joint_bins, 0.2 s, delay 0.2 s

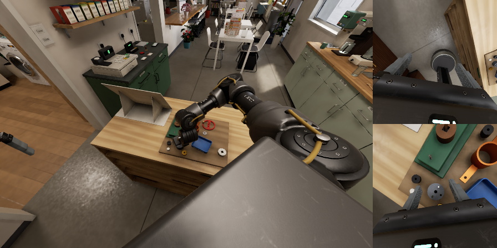R joints 75 36 -110 119 -67 -55 -5, 482 -246 73, 50 -5 -87, -11 -99 0, 68. L joints 119 36 -113 94 -84 23 144, 548 316 360, 0 0 -100, 0 -100 0, 110. Torso joints 869. Head -35 49. Camera 114 -43 712, 54 -37 -76, -57 -82 0

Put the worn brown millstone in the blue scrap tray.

135 134 130 106 147 147 96 158 128 129 128 128 128 128 127 255 128 128 128
